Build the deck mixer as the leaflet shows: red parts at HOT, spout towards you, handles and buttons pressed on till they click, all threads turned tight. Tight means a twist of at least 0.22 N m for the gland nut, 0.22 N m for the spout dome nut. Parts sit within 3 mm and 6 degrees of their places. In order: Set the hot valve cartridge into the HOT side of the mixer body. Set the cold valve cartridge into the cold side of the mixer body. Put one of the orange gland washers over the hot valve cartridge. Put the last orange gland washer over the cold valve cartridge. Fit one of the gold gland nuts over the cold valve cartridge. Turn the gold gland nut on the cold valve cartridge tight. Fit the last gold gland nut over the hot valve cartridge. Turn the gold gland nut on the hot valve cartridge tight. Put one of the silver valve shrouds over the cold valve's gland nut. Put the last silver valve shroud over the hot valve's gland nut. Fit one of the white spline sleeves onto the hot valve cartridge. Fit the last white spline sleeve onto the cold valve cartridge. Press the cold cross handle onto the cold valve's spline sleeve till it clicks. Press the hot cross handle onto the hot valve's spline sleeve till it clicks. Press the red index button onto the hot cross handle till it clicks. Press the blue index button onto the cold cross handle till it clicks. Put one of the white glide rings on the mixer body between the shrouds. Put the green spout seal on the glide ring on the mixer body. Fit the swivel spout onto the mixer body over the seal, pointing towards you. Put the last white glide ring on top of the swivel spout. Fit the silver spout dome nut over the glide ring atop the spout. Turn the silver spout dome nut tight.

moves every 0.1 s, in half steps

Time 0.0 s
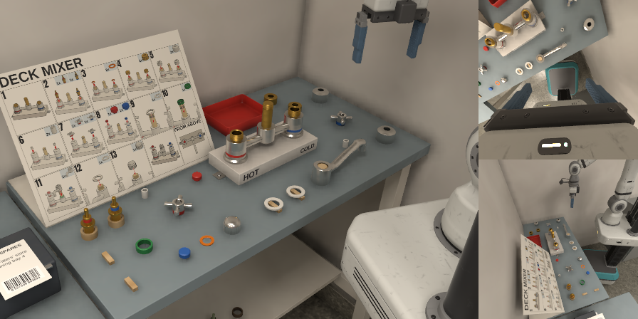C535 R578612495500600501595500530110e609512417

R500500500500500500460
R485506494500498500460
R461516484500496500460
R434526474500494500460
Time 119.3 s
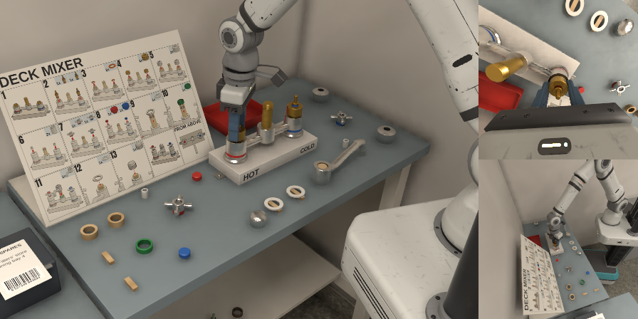C535 R507663501500600500470500405036e558539457

R502502500500528500500
hold
hold
R500502500498506500510
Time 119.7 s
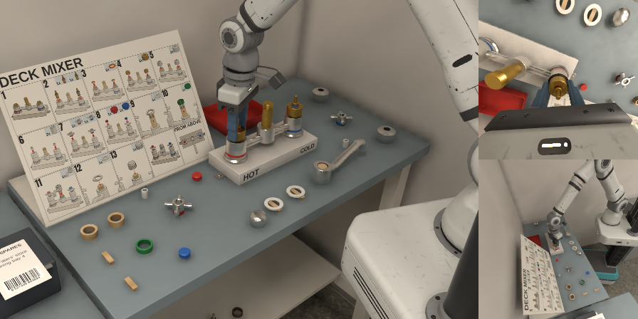C535 R507663501500600500460500408036e558539457

R500502500500506500509
hold
hold
hold
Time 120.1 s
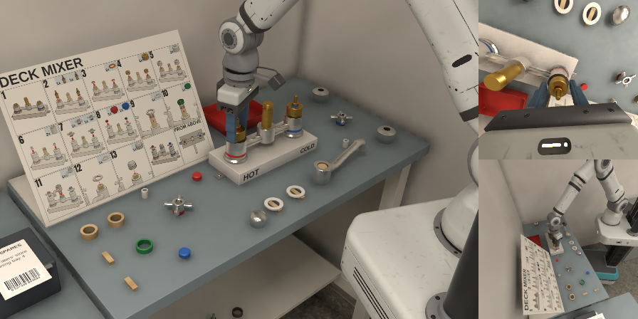C535 R507663501500600501459500409045e558539457

hold
R500470500498500500515
R504440501498496500500
R521422507500476500500
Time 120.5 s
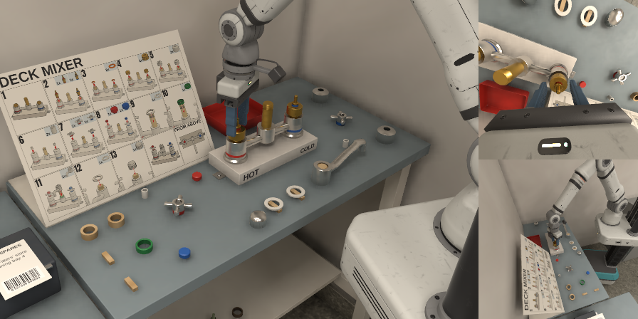C535 R508657501500600500459500409049e560536456

R541428516500454500500
R569454529500436500500
R593482539500426500500
R604496544500420500500
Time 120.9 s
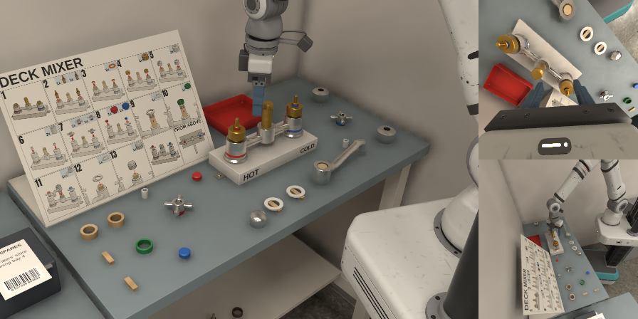C535 R521647506500600500500500400060e571530454

R606500545500418500500
R604504544500418500500
R604508544500420500500
R604514544500420500500
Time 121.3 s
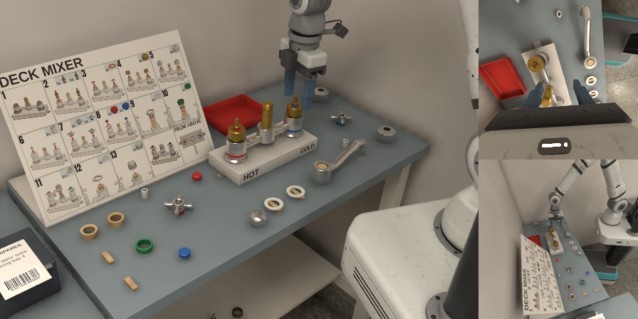C535 R543648515500600500555500417060e581527457

R605518542500420500500
R601532541500418500500
R597542540500418500500
R595550540500418498500
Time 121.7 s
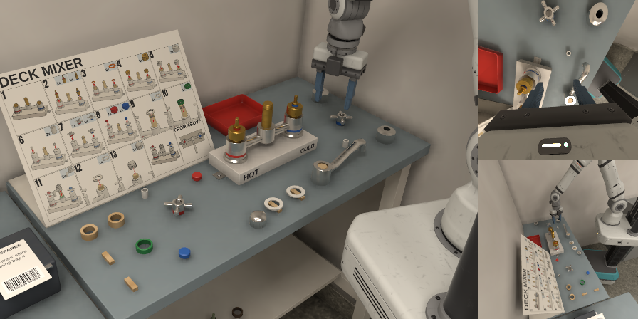C535 R565654524499600499592500461060e589529464

R593552539502418499500
R593552539502420500500
R593550539500420500500
R593550539500420500500
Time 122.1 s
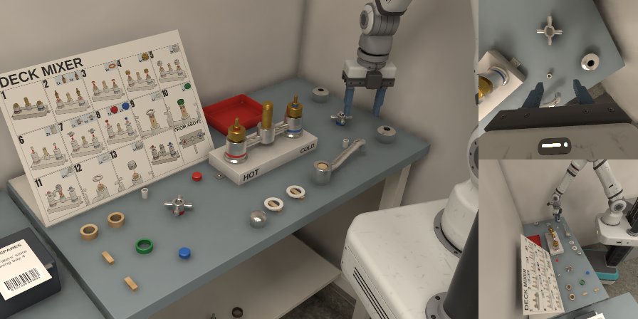C535 R584665532500600500598501518060e597534475

R590548537502422500500
R579542532502432500500
R562532525500446498500
R534518514500470498500
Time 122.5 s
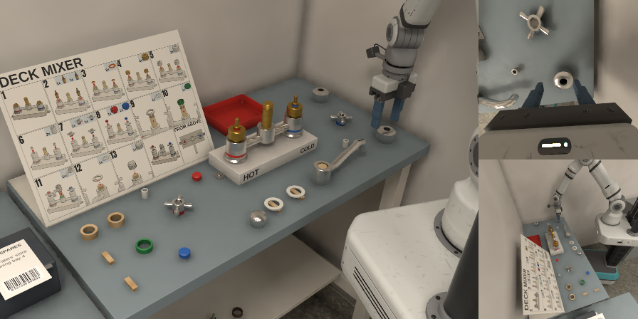C535 R601674539500600499579501562060e605541483

R511506505
hold
hold
hold
hold
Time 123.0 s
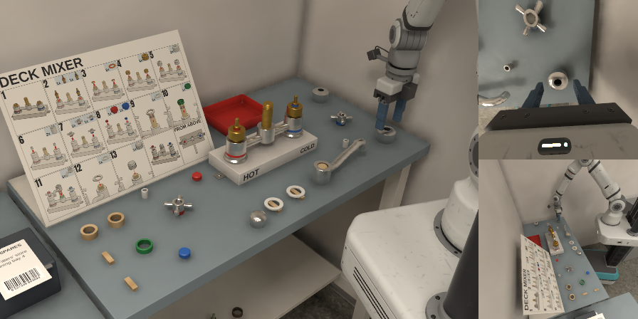C535 R602675540500600500576500565060e606541484

R500512500
R500526500
R500538500
R499540498
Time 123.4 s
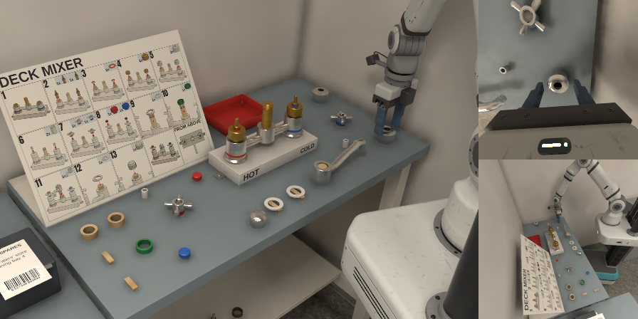C535 R602679540500600500576500565060e605544487

R500530500
R500518500
hold
hold
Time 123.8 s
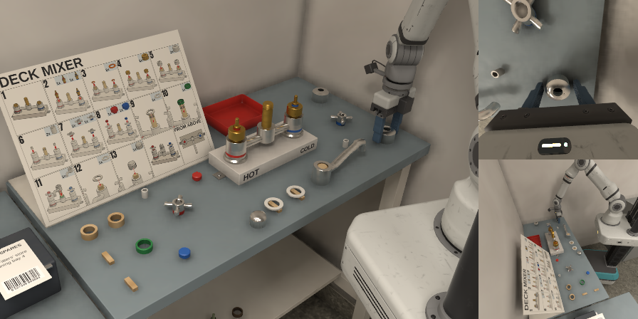C535 R602684540500600500576500565060e605547489

hold
R500500500500500500482
hold
hold
hold
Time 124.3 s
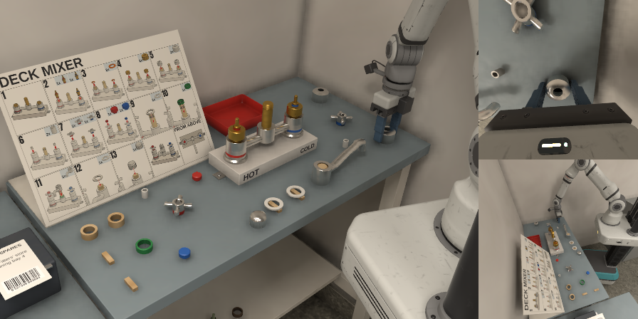C535 R602684540500600500576500565046e605547489

hold
hold
R500498498500500500496
hold
R500500500
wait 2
R494482499
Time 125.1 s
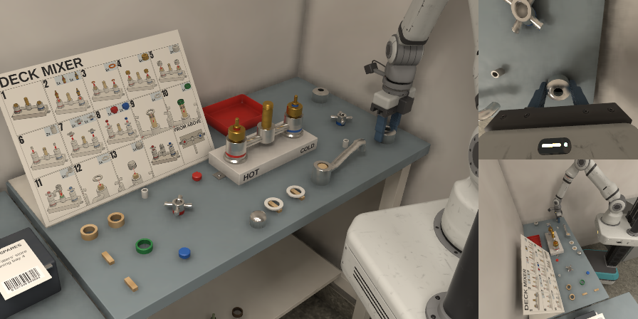C535 R602684540500600500576500565045e605547489

R484464496
R465452493
R447450491
R429446489
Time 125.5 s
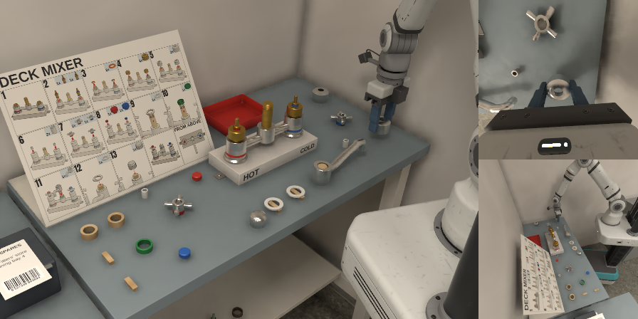C535 R597677539500600500576500565045e602542484

R419440486
R413438485
R413436485
R415436485
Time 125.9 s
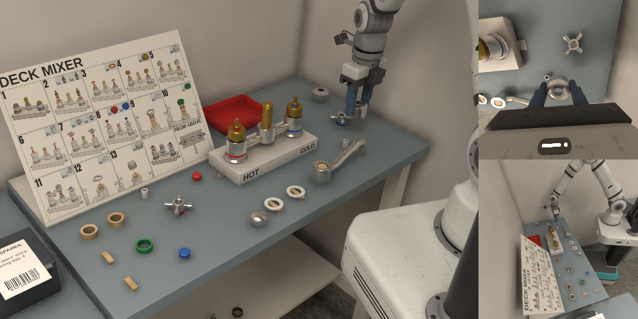C535 R580664536500600500576500565045e594535475

R415436487
R415438487
R413442487
R411454486
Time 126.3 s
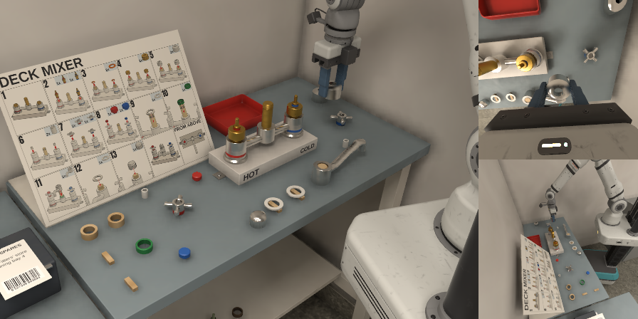C535 R562651533500600500576500565045e587531467

R409468486
R419488486
R437504489
R465512493
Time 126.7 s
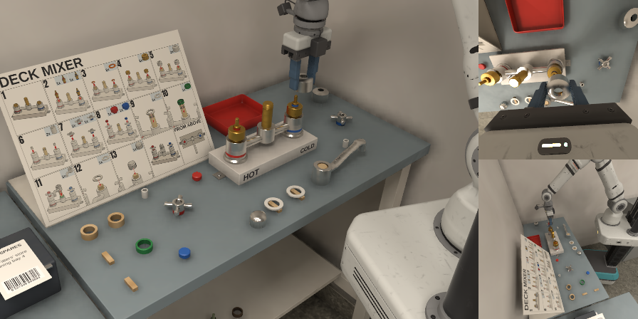C535 R543646530500600500576500565045e580532465

R488512497
R500506500
hold
hold
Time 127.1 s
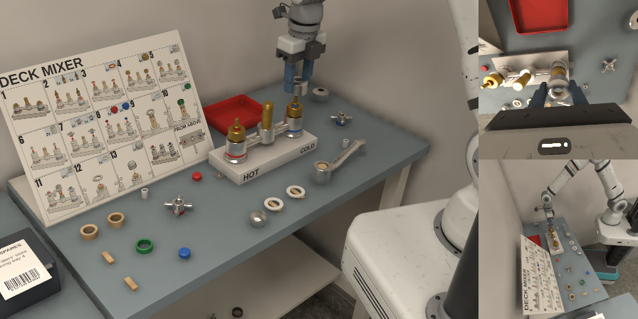C535 R542648530500600500576500565045e579533466

R500516500
R500534502
R500542502
R500538500
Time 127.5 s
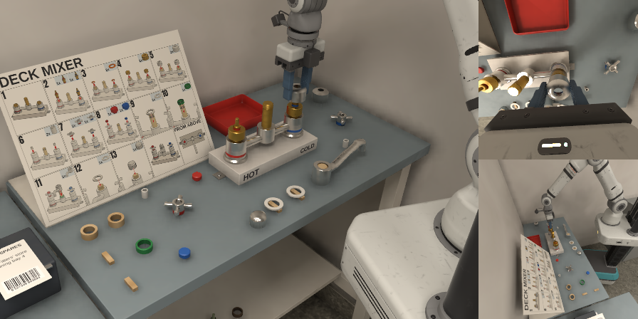C535 R541652530500600500576500565045e578535469

R502528499
R500520498
R500524500
R500532500
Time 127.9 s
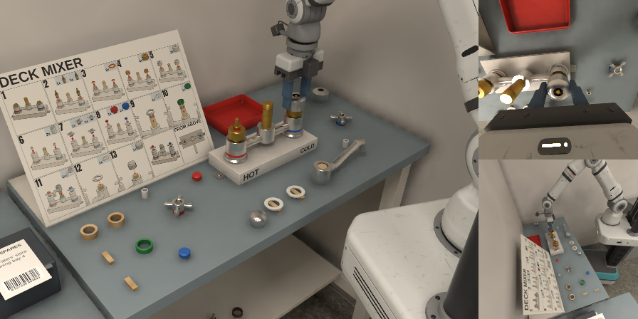C535 R541659530500600500576500565045e576538471

R500528500
R500516500
hold
hold
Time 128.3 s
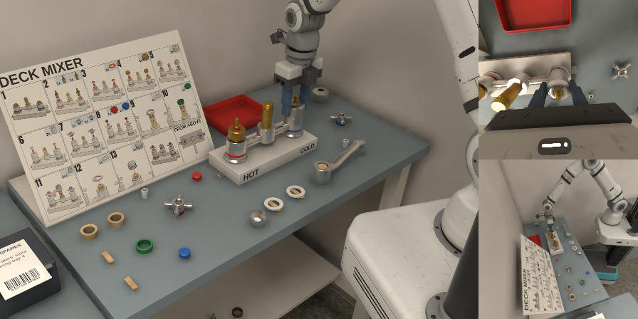C535 R541663530500600500576500565045e575540473

R500502500500498500510
hold
hold
hold
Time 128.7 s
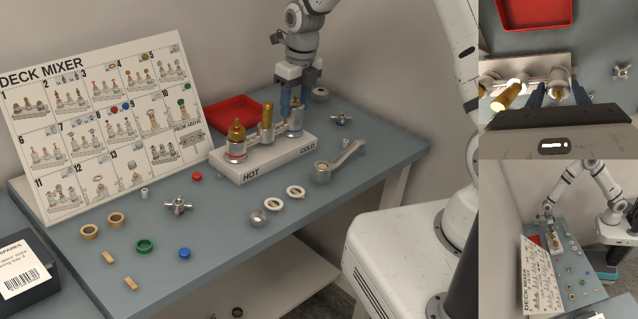C535 R541663530500600500575500566053e575540473

hold
hold
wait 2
R500472500500500500505
R501444502500502500500
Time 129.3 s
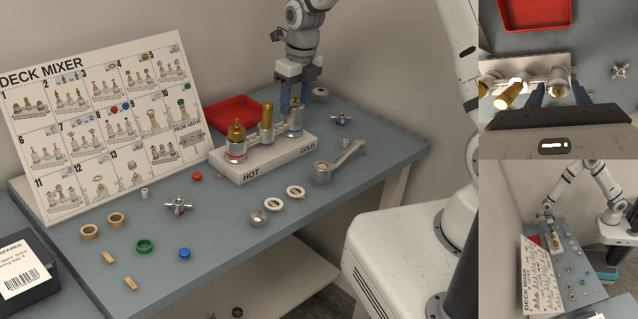C535 R541660530500600500575500566055e576539472

R508424516502510500500
R516430537502520500500
R527462566501530502500
R536498589503536503500
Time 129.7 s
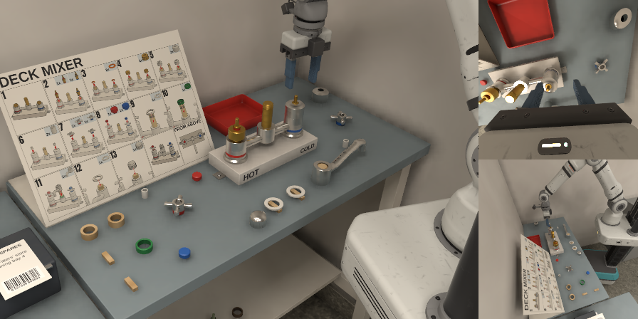C535 R545648538499600501583500555060e580536470

R542528599504540501500
R540542598504540501500
R539550594506538501500
R539554594506538501500
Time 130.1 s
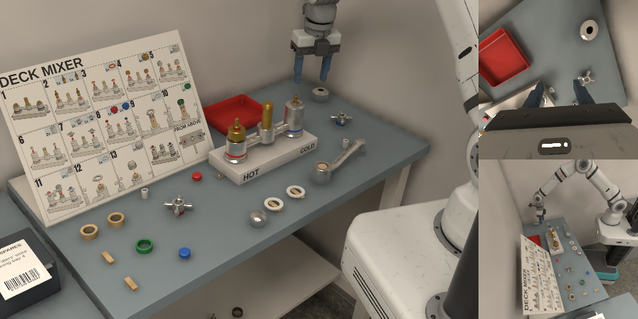C535 R553656558499600504595500530060e582546483

R537554592506538501500
R537554592506538501500
R538554590506538499500
R536552587506536499500
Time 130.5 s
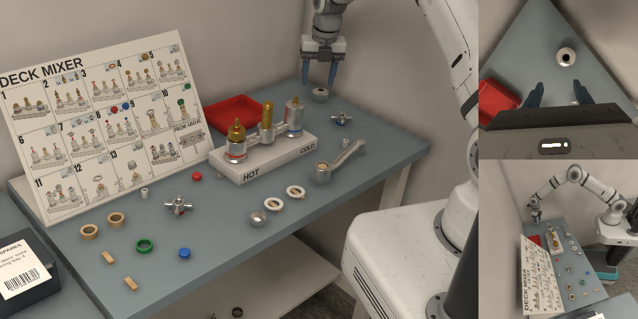C535 R561667577500600508600500502060e585561496

R531544576504532499500
R525534558504524499500
R513518532504514499500
R503506511
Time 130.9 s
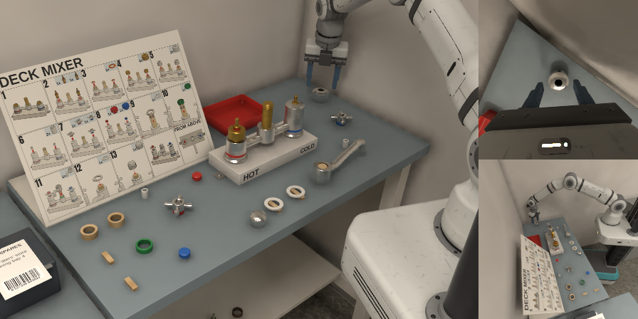C535 R567675590502599510599500484060e586574503

hold
hold
R500512500
R502526500
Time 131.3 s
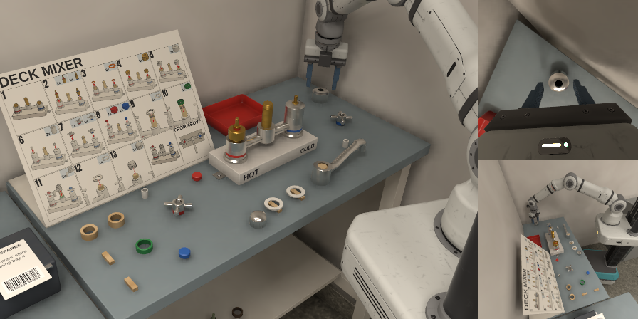C535 R567676590502599510599500484060e586575503

R502538500
R502536500
R500528500
R500516500
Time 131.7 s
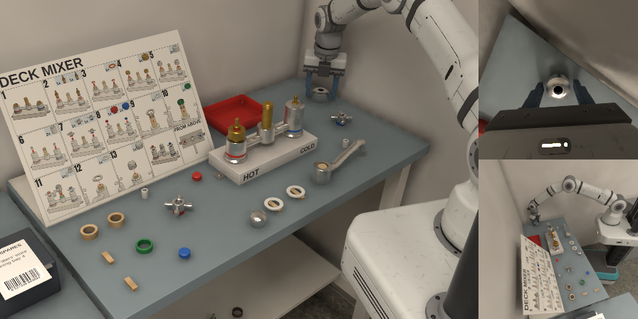C535 R567683590502599510599500484060e586579505

R500506500
R500502498
hold
hold
R500498500500500500482
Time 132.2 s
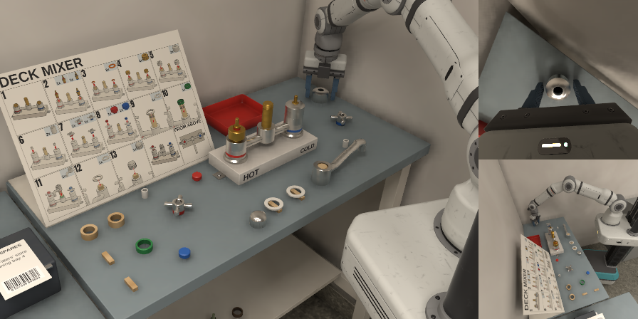C535 R567684590502599511599500484060e586580505

hold
hold
R500500500
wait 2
R500500500500500500496
hold
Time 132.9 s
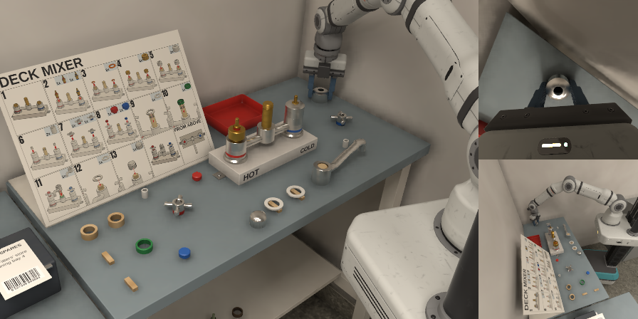C535 R567683590502599510599500484045e586580505

hold
R496482493500498500500
R488464481500496500500
R476448463500492500500
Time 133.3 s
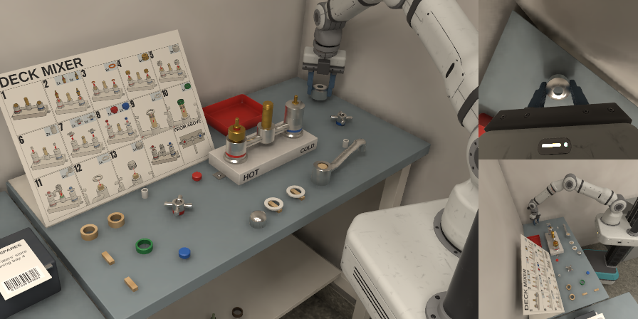C535 R565679587502599511599500486045e585576504

R464448444500490500500
R454444429500488500500
R448440419498488500500
R446436417498486500500
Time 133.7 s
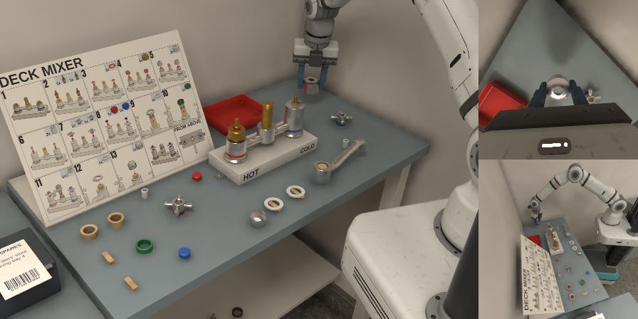C535 R555667573501599511600500495045e582560494

R446438417498486501500
R446438417500486502500
R446438417500486500500
R444438416498486500500
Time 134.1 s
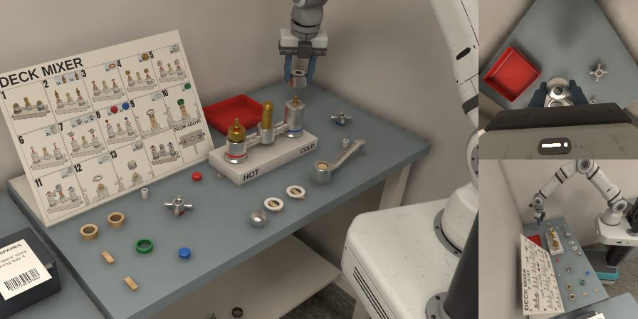C535 R544654555500599511600500505045e578545481

R444442416498486500500
R441458411498486500500
R439472407500486500500
R437484404500488500500
